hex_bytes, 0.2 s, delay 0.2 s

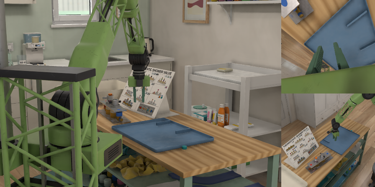R -10 486 2146, 0 100 0, 99 0 10, 32. Base. Camera 628, 0 20 98, 100 0 0

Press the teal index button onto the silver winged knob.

800800800800800800B066EA6B67F0
